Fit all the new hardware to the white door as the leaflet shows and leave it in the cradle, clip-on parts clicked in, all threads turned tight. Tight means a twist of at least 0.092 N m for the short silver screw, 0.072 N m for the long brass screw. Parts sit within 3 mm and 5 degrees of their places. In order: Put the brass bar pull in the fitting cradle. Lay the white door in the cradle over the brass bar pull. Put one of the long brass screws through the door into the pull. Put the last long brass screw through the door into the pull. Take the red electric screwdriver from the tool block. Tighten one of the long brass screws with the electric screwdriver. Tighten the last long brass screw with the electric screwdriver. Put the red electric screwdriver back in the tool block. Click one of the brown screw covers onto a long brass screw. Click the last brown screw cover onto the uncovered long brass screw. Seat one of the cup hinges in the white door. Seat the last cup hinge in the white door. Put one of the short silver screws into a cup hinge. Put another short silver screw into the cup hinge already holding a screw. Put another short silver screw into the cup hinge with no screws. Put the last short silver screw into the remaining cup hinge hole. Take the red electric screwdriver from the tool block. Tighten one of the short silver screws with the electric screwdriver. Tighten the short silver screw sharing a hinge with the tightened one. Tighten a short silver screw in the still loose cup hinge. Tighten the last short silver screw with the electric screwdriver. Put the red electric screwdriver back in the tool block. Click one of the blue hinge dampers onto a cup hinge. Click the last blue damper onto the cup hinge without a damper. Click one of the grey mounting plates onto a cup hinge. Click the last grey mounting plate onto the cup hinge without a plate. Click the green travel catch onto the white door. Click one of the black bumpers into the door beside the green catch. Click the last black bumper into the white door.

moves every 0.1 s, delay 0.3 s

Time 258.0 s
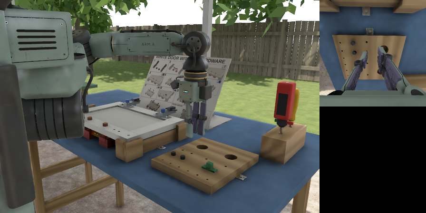C515 R529572432500600501570499572026e442512460

R510511456e533497498
R507514470
R504517485
R501513495
hold
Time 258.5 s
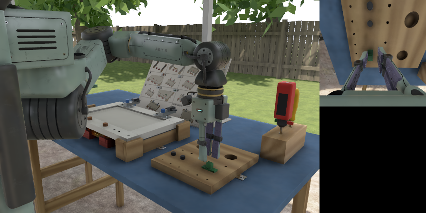C515 R534578409500600501570499572026e459511459

R500500500
hold
hold
hold
hold
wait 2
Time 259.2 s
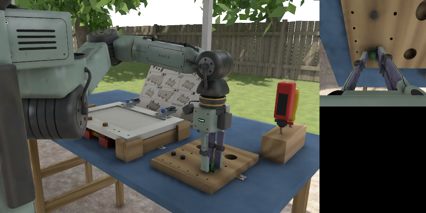C515 R534582407501600500570500572026e460513460

hold
R500500500500500500474
hold
hold
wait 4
R500496500
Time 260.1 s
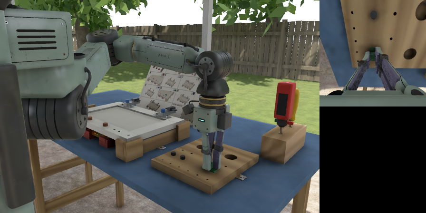C515 R534582408501600500570500572012e460513460

R499490500
R493487505
R484489511e478494499
R473489518e463496499
R464488524e450502499
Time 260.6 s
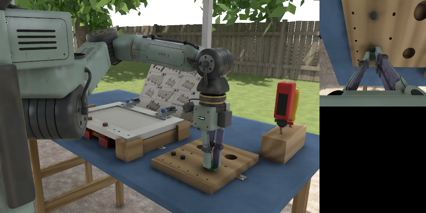C515 R534579408501600500570500571011e458512460

R459488527e443505496
R458488527500501501500e443506492
R458488527e444507488
R458489528e446508484
R457488528
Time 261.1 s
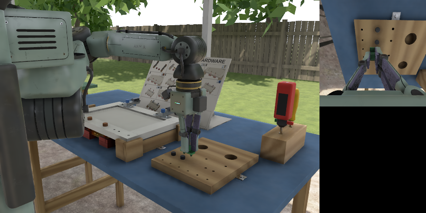C515 R516572419501600500570499571011e430513458

R457488529
R458488528e454512476
R457488529e455503470
R458488528e459494466
R459489527e466490465
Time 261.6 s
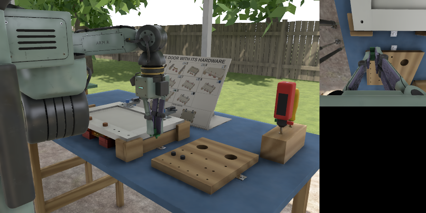C515 R493566435501600500570499571011e401519446

R465496524e471489467
R470504520e478496474
R482513512e487506487
R492518506
R498514502
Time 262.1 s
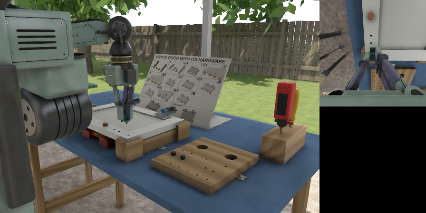C515 R472561449501600500570500571011e383517429

hold
hold
hold
hold
hold
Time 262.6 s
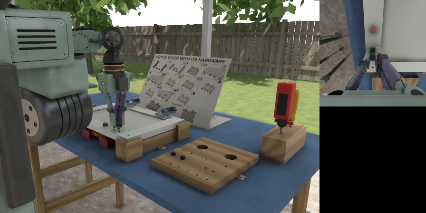C515 R468567451500600500570500571011e382520428

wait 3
R500501500499500500500
R500502501499500499500
R499503501498500498500
R499504501
R500505500
R500505500
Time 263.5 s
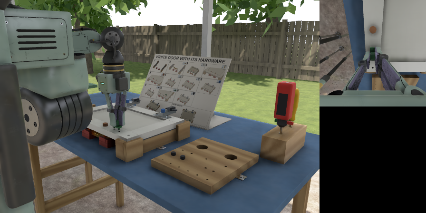C515 R468568451502600498570500571011e381521428

R500505500
R500505500
R500505500
R500506500
R500507500
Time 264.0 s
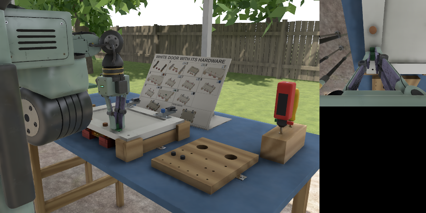C515 R468570451502600498570500571011e381523428

R499509500
R499511500
R500501501500500500500
R500500501
hold
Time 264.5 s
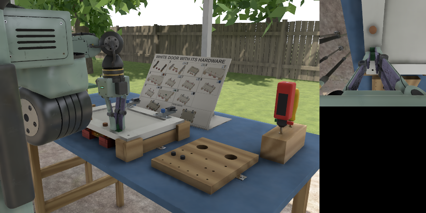C515 R468571451502600499570499571011e381523428

hold
hold
hold
R499499501500500500513
hold
R499499500
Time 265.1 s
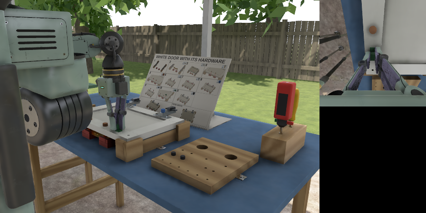C515 R468571451502600499570500571011e381523428

hold
R500499500
R500489500
R501476500
R510480495e509485506
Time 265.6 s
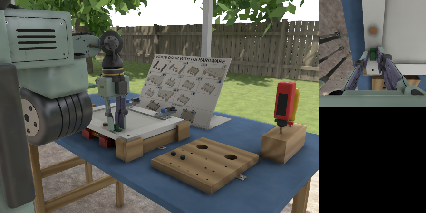C515 R468570451502600499570500571024e381523428

R523493488e516485514
R534503483e524486522
R540506480e531486527
R543507479500500500500e537486528
R544508478501500501500e541486529
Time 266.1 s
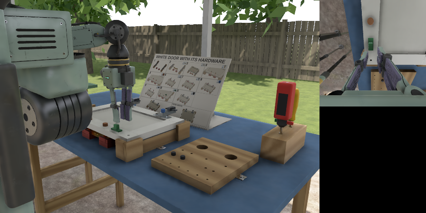C515 R477564447501600499570500571024e388516434

R543508478e544488527
R543508479e546487523
R539511481e544490519
R533515484e540503519
R524520488e531519519
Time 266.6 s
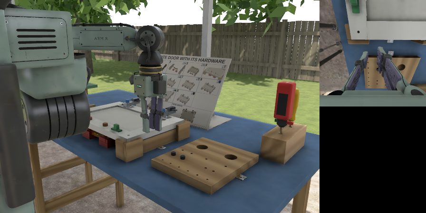C515 R501568435500600500570501571024e411508449

R514522493e519522514
R507522497
R503521499501500500500
R501514499
R500505500
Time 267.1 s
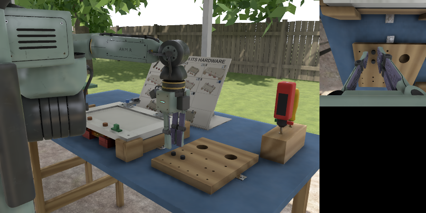C515 R512579430500600499570500571024e426514457

hold
hold
hold
hold
hold
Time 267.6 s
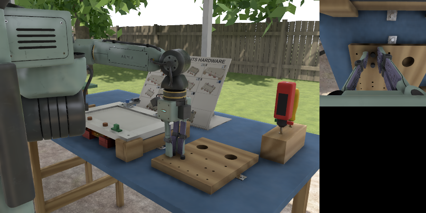C515 R512582429500600500570500571024e427516457

hold
hold
hold
hold
R500501500
hold
hold
hold
R500500500500500500476
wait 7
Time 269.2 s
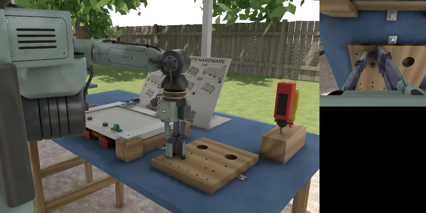C515 R512583429500600500570500571022e427516458

hold
hold
R500498500
R500493500
R498487500
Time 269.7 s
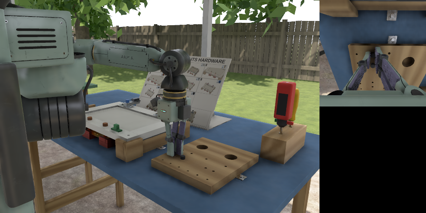C515 R512583429500600500570500571011e427516458

R495482501
R487480504
R473483509e466497487
R462488513e454502481
R457489515e449506477
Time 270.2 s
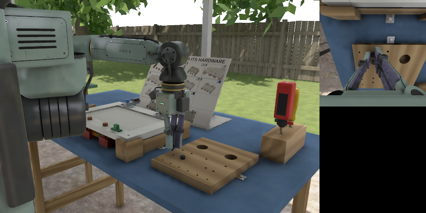C515 R509575430500600501570500571011e423513456

R456489514e452509475
R458490513e458509474
R463493512e464509475
R473497509e473508481
R483500506e485504488
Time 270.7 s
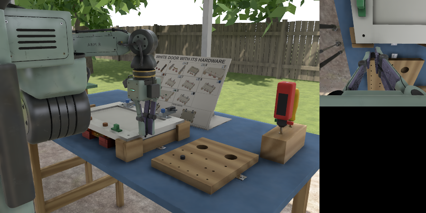C515 R485568438500600500570499571011e397517443

R493500503500500500500
hold
hold
hold
hold
